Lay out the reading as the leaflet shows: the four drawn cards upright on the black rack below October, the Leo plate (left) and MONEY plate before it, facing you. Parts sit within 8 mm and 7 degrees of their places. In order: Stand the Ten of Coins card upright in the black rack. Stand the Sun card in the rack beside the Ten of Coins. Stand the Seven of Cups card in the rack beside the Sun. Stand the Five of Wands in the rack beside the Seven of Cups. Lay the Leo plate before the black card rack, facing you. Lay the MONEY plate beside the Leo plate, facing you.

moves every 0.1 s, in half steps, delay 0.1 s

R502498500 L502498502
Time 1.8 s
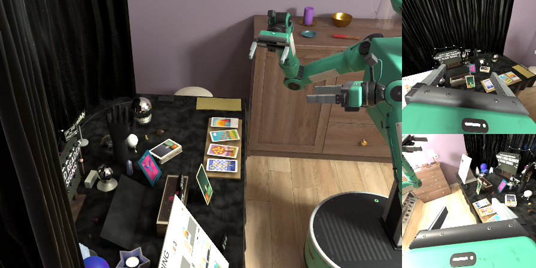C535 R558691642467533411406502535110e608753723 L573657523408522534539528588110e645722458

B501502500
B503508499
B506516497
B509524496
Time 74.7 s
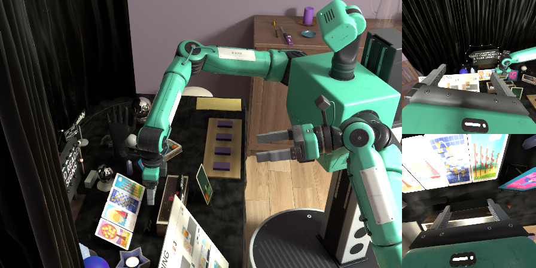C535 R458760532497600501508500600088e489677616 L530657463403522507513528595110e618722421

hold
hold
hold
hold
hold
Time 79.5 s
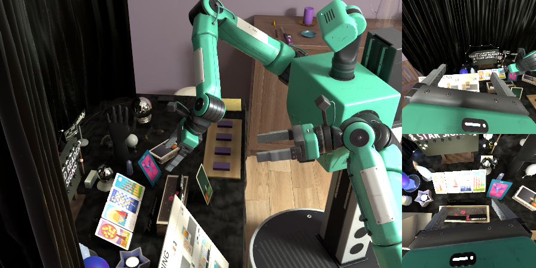C535 R472722536441581497495500600109e504639622 L530657463403522507513528595110e618722421

hold
hold
hold
hold
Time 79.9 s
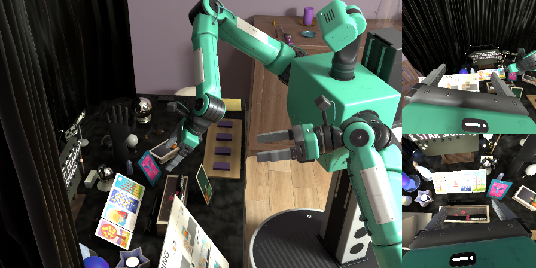C535 R472722536441581497495500600109e504639622 L530657463403522507513528595110e618722421

done
